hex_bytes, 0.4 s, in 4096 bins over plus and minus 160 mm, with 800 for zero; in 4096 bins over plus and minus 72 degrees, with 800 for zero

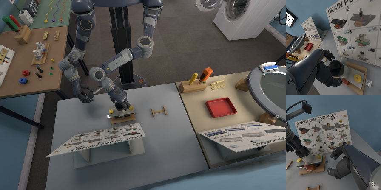R -298 713 400, 72 68 -12, -18 1 -98, 35, tips 14 22 124, 24 71 125, 6 72 125, -10 40 66, -21 39 59. L -117 708 341, 0 100 0, -88 0 48, 73, tips 15 -3 124, 24 -90 125, 6 -90 125, -10 -40 66, -21 -39 60. Base. Camera 863, 3 86 50, 100 -3 0

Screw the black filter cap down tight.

800800800800800800A198008008008008008008008008008008008008008008008017F38048027FAA3E9AC8027AB8017F384A8017F384A801800800800800800800800800800
